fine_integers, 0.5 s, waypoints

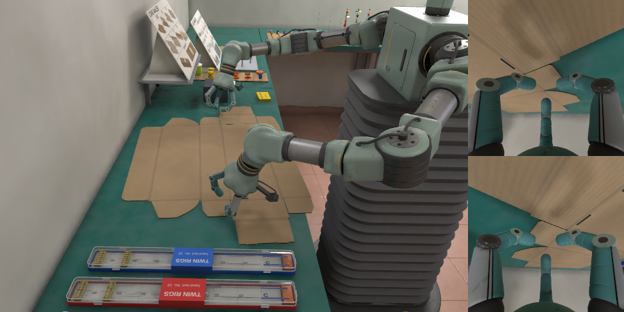R 649 -311 841, 26 35 -90, -18 93 31, 36, tips 0 -27 133, 22 13 132, -22 13 132. L 592 299 842, 32 -29 -90, 1 95 -31, 36, tips 0 26 132, 23 -13 132, -23 -13 132. Base. Camera 582 1081 1436, -1 -86 -50, -100 -1 2
64913,-31103,84140,-1995,27966,4905,3608,0,-2659,13262,2238,1277,13229,-2238,1277,13229,59176,29851,84213,-590,27846,-4417,3617,0,2644,13241,2254,-1276,13247,-2258,-1270,13247,0,0,0

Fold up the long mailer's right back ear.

63941,-30407,81031,-2128,27961,4830,3658,0,-2615,13276,2253,1275,13224,-2252,1276,13224,58537,29193,81080,-505,27761,-4445,3650,0,2661,13199,2302,-1318,13175,-2304,-1312,13175,0,-5,1
